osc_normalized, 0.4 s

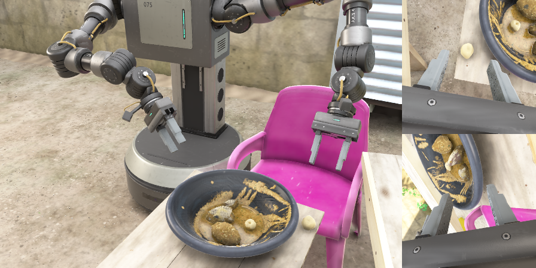R 514 249 554, 29 70 -65, -25 -60 -76, 49. L 451 642 560, 65 -6 -75, -8 -100 0, 55. Camera 1350 746 1101, -79 -40 -47, -44 90 -2

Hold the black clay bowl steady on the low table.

[0.000, 0.000, 0.000, 0.000, 0.000, 0.000, 0.11, 0.000, 0.002, -0.186, 0.000, 0.000, 0.000, 0.00]
